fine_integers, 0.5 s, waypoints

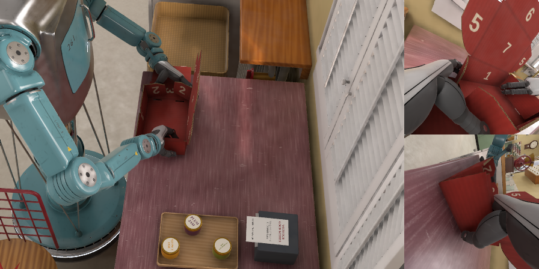R 408 -86 792, 56 10 -82, -9 99 6, 13, tips 16 34 123, 21 63 124, 4 62 125. L 367 106 797, -4 -96 -26, -100 4 0, 96, tips 15 37 106, 22 -130 107, 4 -130 108. Base. Camera 513 -1057 2224, -1 59 -81, 99 11 6
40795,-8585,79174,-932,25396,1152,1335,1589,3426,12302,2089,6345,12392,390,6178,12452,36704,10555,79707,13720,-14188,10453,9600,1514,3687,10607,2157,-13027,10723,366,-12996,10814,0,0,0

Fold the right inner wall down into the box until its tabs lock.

40720,-8776,78709,-904,22985,1035,0,1666,4661,11929,2128,6169,12389,413,5660,12239,36723,10381,79649,13720,-14188,10453,9600,1522,3590,10703,2165,-13010,10735,373,-12999,10806,-2,-3,0
